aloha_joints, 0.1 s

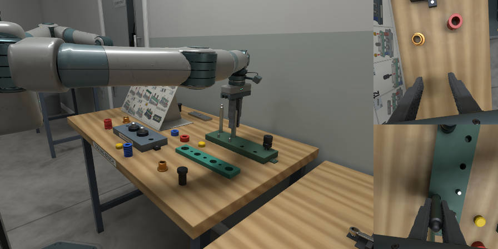R joints 87 28 -87 58 -93 90 -64, 776 -275 77, 0 0 -100, -100 -6 0, 20. L joints 117 62 -117 127 98 -81 -25, 472 329 134, 0 0 -100, -100 -6 0, 52. Torso joints 659. Base. Camera 81 -902 399, 55 76 -33, 81 -59 0
[2.046, 1.080, -2.043, 2.214, 1.713, -1.406, -0.440, 0.40, 1.526, 0.494, -1.518, 1.009, -1.620, 1.571, -1.114, 0.15, 0.659, 0.000, 0.000, 0.000]

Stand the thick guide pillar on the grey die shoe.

[2.046, 1.080, -2.043, 2.215, 1.713, -1.406, -0.440, 0.40, 1.536, 0.496, -1.516, 1.016, -1.617, 1.580, -1.110, 0.00, 0.659, 0.000, 0.000, 0.000]
